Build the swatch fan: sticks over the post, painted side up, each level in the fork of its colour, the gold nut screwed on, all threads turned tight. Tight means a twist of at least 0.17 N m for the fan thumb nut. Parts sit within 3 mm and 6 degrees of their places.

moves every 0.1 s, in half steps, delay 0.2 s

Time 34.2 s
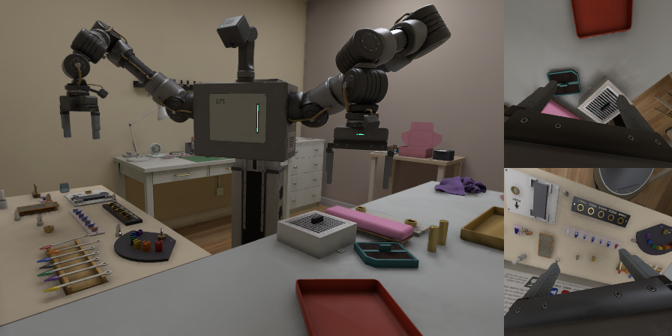C510 R365527506500600500593500464110e361439566 L561544424500600500406500535110e607453459

hold
B500500503
B498500510
B496500520
B494500531
R503498500 L504500501 B493500540
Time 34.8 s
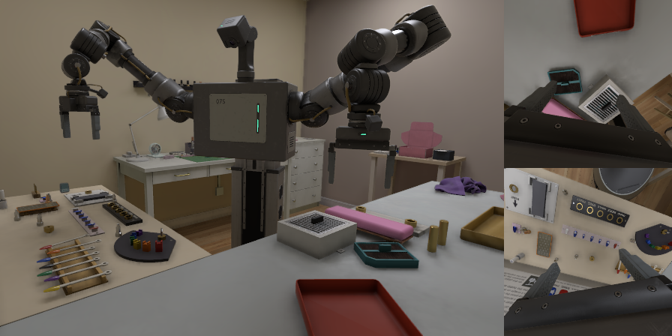C510 R366527504500600500594500465110e362439565 L562544425500600500406500534110e608453460

L504500501 B492500549
B490499556
R501500499 L501500501 B488499563
B488499568
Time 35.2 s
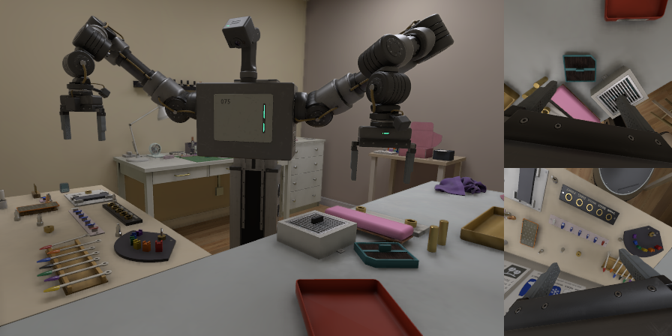C510 R376527490500600500598500479110e363439552 L582544438500600500402500521110e621453476

B487499573
B486499577
R501500499 B486499579
B486499581
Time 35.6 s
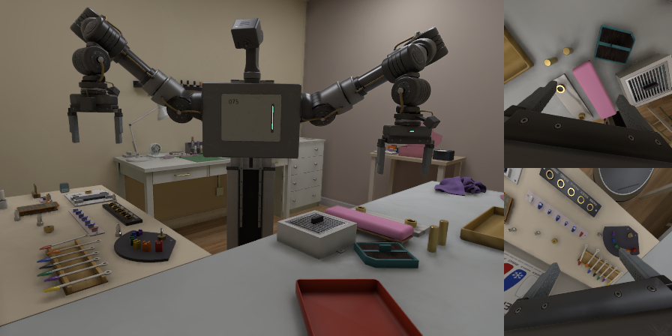C510 R396527470500600500600500500110e370439528 L608544463500600500400500500110e637453508

B485499579
B485499579
L500498503 B487499575
B488499570
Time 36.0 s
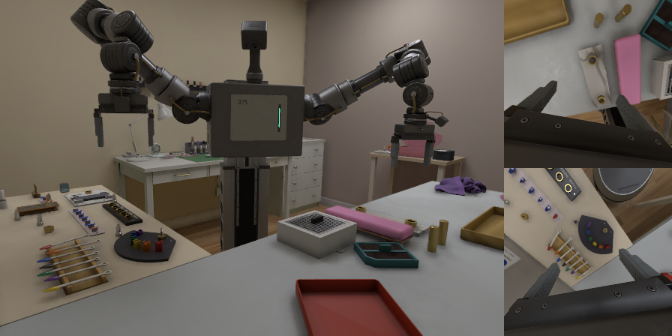C510 R423527453500600500597500524110e383439504 L630544498500600500403500476110e648453548

L499500499 B488499565
R497500500 B489499559
B491499553
B492499544
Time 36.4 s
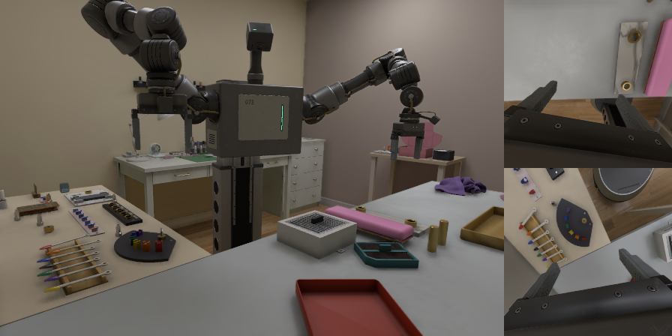C510 R449527445500600500590500544110e400439485 L642544532500600500410500456110e649453586

L500500497 B494499534
R499502499 L498500496 B496500524
R496502499 B497500515
L498500496
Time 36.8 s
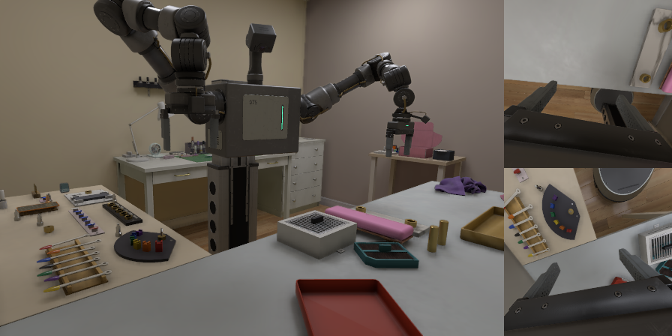C510 R465526443500600500584500555110e413439476 L646544553500600500416500445110e645453610

hold
hold
hold
hold
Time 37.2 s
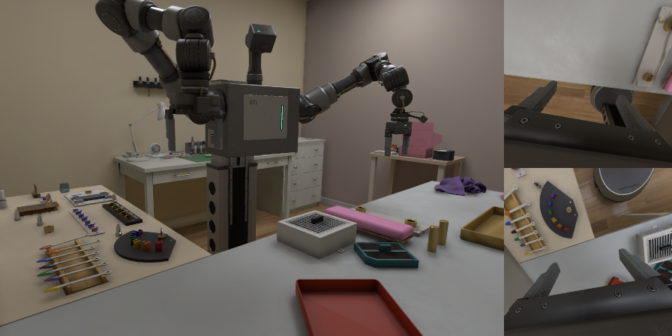C510 R467527443500600500583500556110e415439474 L645544555500600500417500444110e644453613

hold
hold
R493504496500496500500
R484510490500488500500
R469520484500478500500
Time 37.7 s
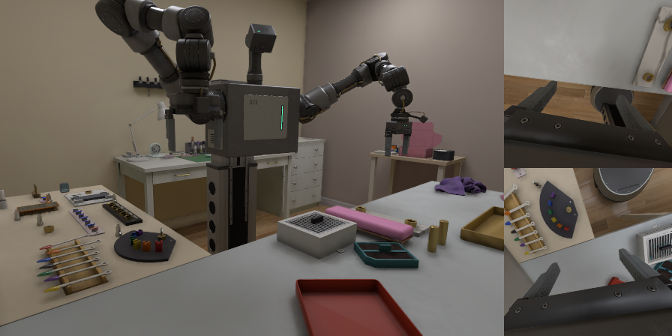C510 R466527443500600500583500556110e415439474 L646544555500600500417500444110e644453613

R456528477500468500460
R438540466500456500460
R423550457500444500460
R411558451499436501460
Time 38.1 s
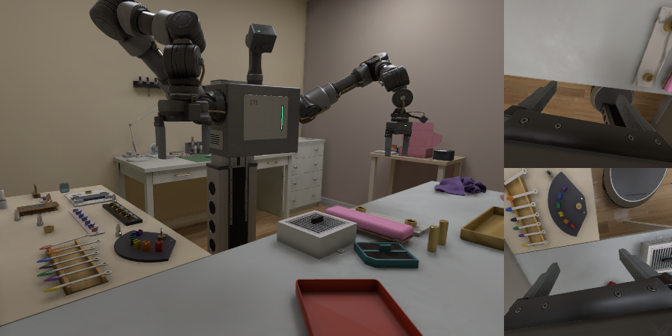C510 R459532438500600500570500571110e411442473 L646544555500600500417500444110e644453613

R401562447499428501460
R397564446499426501460
R400564446499426501465
R401564447499428501500
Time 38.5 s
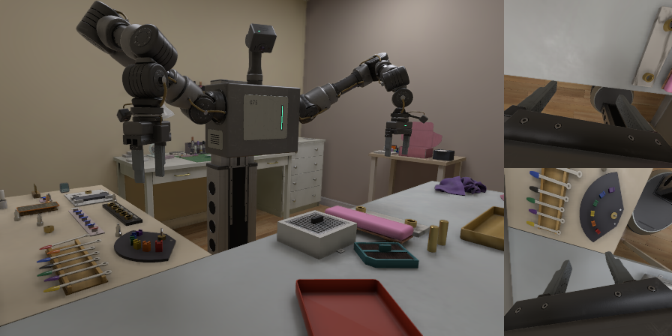C510 R440544427500600500528500596056e403451472 L646544555500600500417500444110e644453613

R404566447499428501500
R411568451499432501500
R423568457499438501500
R440568467499448501500
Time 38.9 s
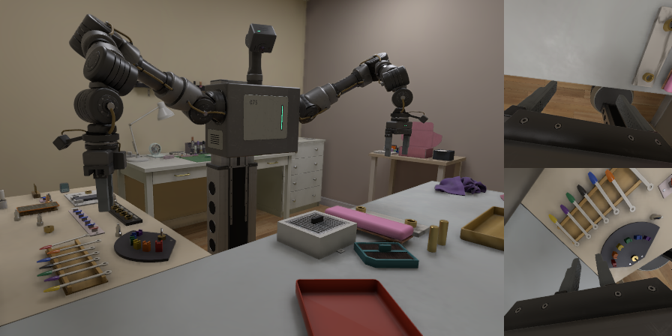C510 R421557417500600501481500598028e399460469 L646544555500600500417500444110e644453613

R457566476497460500500
R476562485499472499500
R490554493500480500500
R497540497499488501500
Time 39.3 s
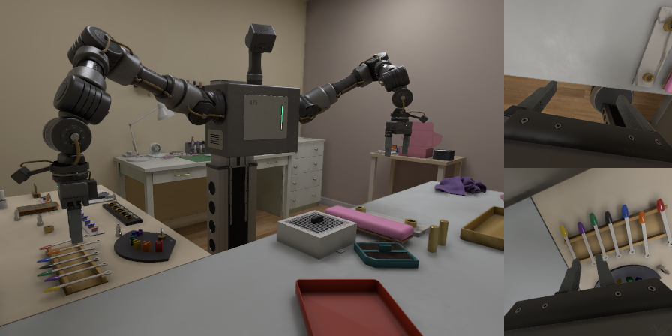C510 R408571410500600500445500584028e400468464 L645544555500600500417500444110e644453613

R500524500497494500500
R500510500
R500502500500500500500
hold
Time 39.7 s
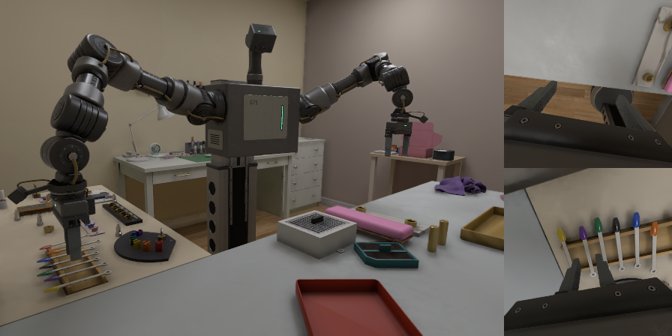C510 R406581409500600500437500577028e401473461 L646544555500600500417500444110e644453613

hold
hold
hold
hold
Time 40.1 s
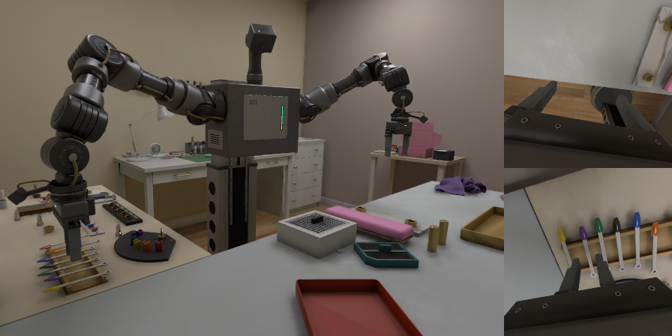C510 R406581409500600500437500577028e401474461 L646544555500600500417500444110e644453613

R500510500500500500488
R501522499
R501534499
R500538500
R500532500
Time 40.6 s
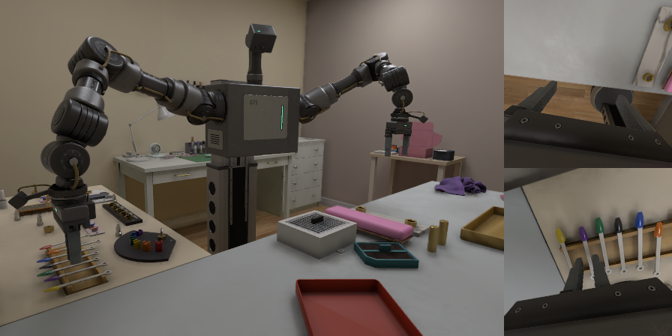C510 R407584408500600500437500577016e402475460 L646544555500600500417500444110e644453613

R500522500
hold
hold
hold
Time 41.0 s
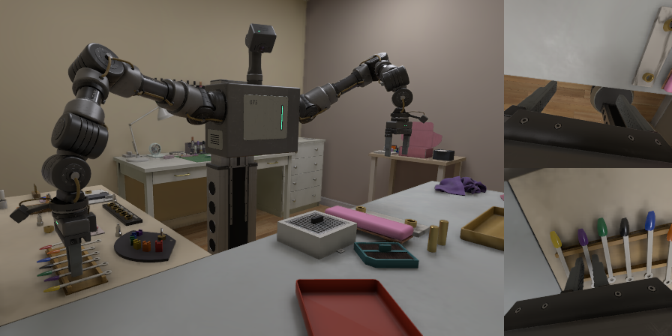C510 R407590408500600500437500578016e403479458 L645544555500600500417500444110e644453613

R500500503500500500484
hold
R500500500
hold
hold
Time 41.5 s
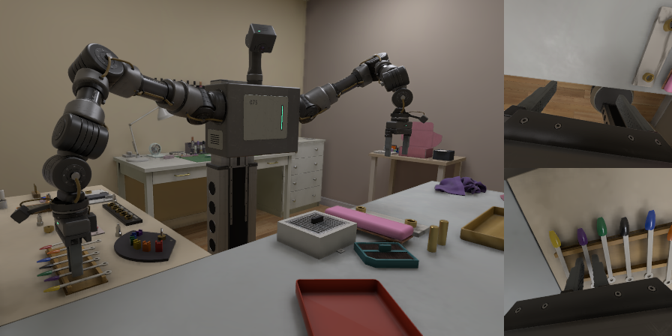C510 R407590409500600500437500578016e403479458 L646544555500600500417500444110e644453613

hold
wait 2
R500488500
R500474503500502500500
R505458515500508500500
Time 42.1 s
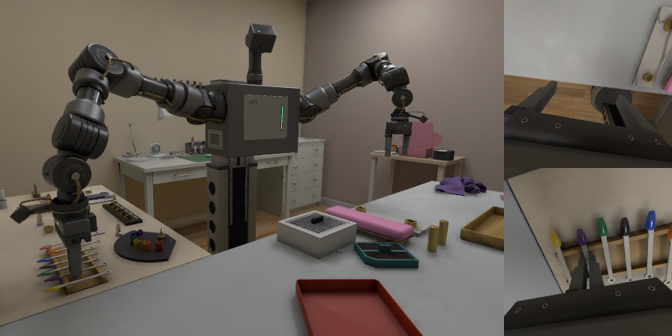C510 R407590408500600500437500578006e403479458 L645544555500600500417500444110e644453613

R511450532500516500500
R521456556500530500500
R529470580500542500500e452480551
R535486597501552501500
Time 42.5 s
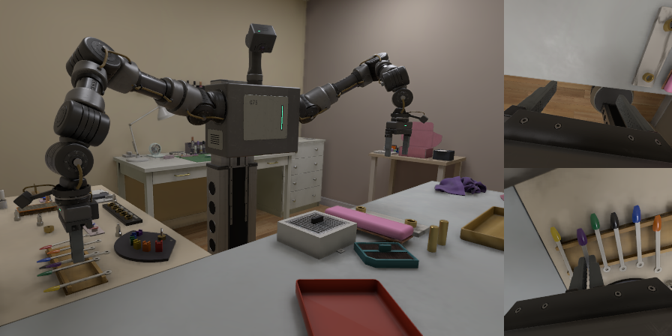C510 R408582412500600500442500581006e399474462 L646544555500600500417500444110e644453613

R538496605503558500500
R539500609501560499500
R539500607501558499500
R536502598503554500500e486482523
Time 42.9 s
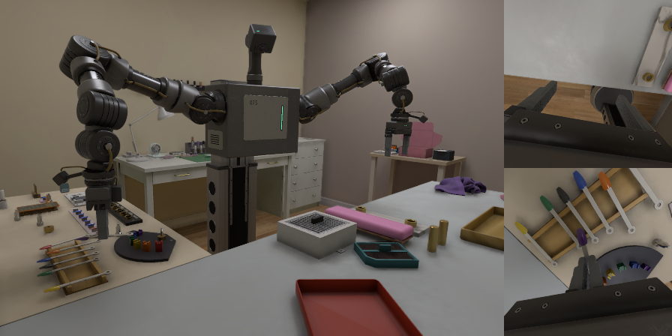C510 R415578431500600499475501597006e388472473 L646544555500600500417500444110e644453613

R532502588503548500500e495484514
R527504576500540500500e500488508
R521506562500532500500
R517510546501526499500
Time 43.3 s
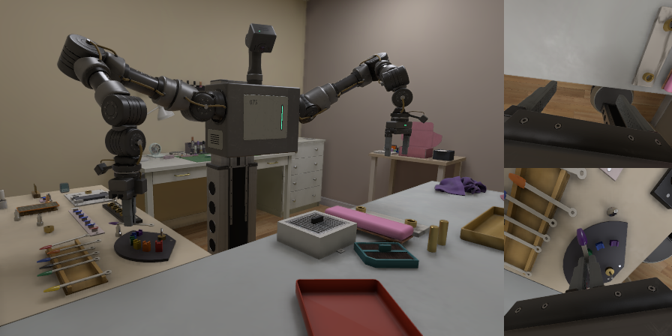C510 R422578452500600500514500599006e384469479 L646544555500600500417500444110e644453613

R512514531501518499500
R507518515
R503518506500502500500
R500510500
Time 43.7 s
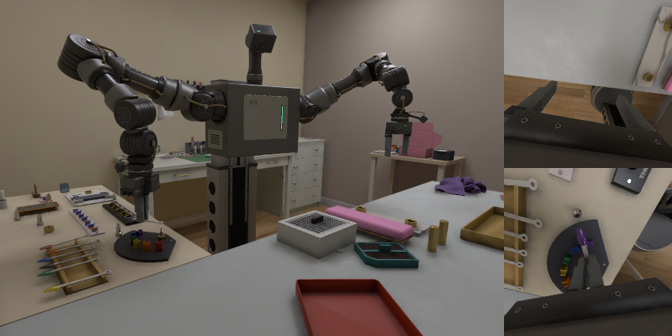C510 R426580463500600500533500594006e383470480 L646544555500600500417500444110e644453613

hold
hold
R500500500
hold
hold
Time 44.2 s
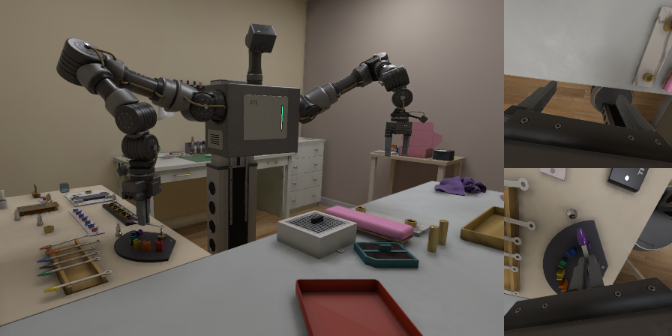C510 R426583463500600500534500594006e383472479 L646544555500600500417500444110e644453613

hold
R499502501499500501500
R499504501496500502500
R500506500494500503500
R500506500
R500506500
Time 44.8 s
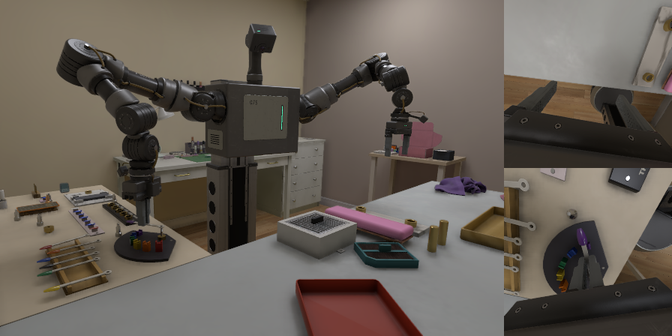C510 R426583463499600498534502594006e383473479 L646544555500600500417500444110e644453613

R500508500
R500508500
R500508500
R500508500
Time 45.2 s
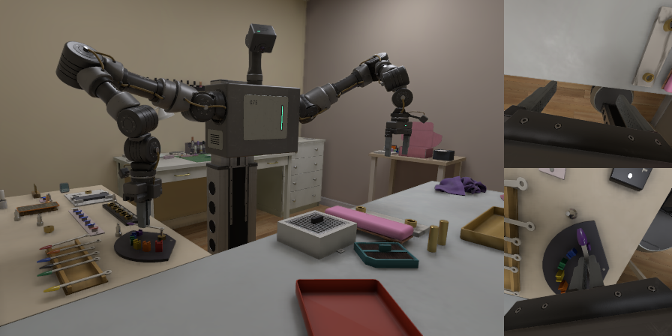C510 R426585463498600497534504594006e383475478 L646544555500600500417500444110e644453613

R497506500
R497504500
hold
R501500499
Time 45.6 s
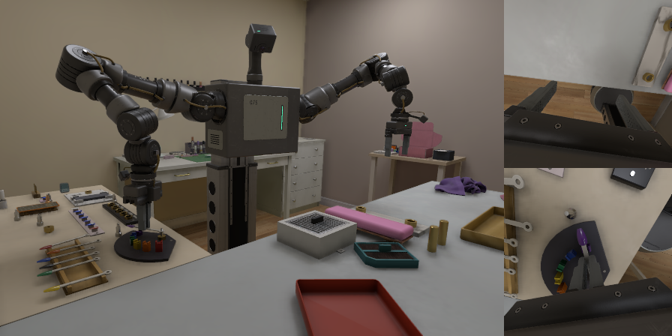C510 R426587463498600497534504594006e382476478 L646544555500600500417500444110e644453613

R503500500
hold
hold
R500500503
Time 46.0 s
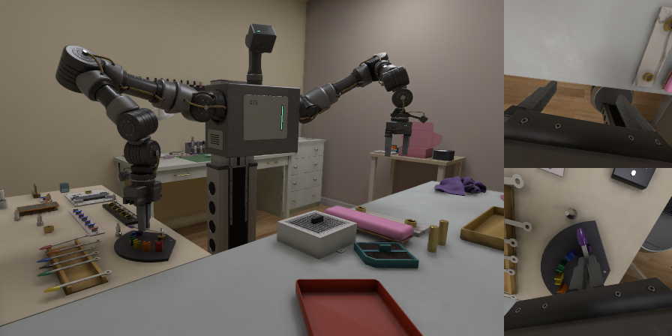C510 R426587463498600497534504594006e382477477 L646544555500600500417500444110e644453613

R499500501
R499502499
R499506499
R500508500
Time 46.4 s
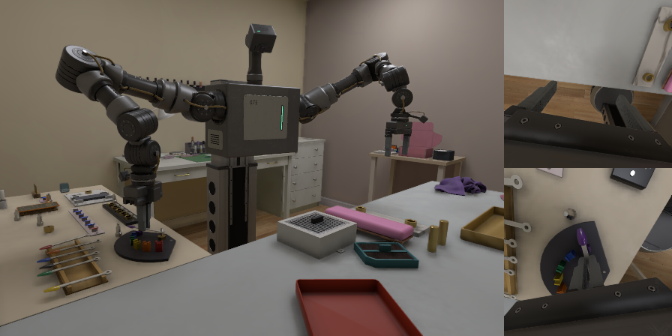C510 R426587463498600497534504594006e382477477 L646544555500600500417500444110e644453613

R500510500
R500510500
R500508500
R500506500
